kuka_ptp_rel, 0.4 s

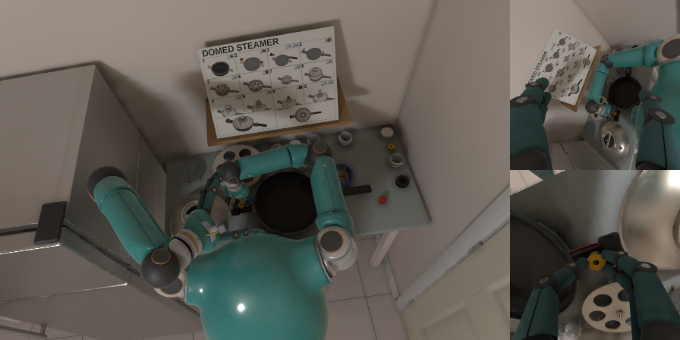R joints 99 28 -69 108 -90 94 -155, 347 44 947, -1 -1 -100, 27 96 -1, 17, tips 0 -17 145, 12 17 146, -12 16 146. L joints 160 48 -24 117 -68 110 -48, 103 10 1434, 70 -55 -45, -67 -29 -68, 126, tips 0 75 145, 12 -74 147, -12 -74 147. Torso joints 460. Base. Camera -279 -93 2178, 53 5 -85, -11 -99 -12

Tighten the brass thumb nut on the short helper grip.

R: PTP_REL {A1 -0.03, A2 -0.31, A3 -0.04, A4 0.07, A5 -0.07, A6 0.21, A7 48.17}
R: GRIP(1.8)
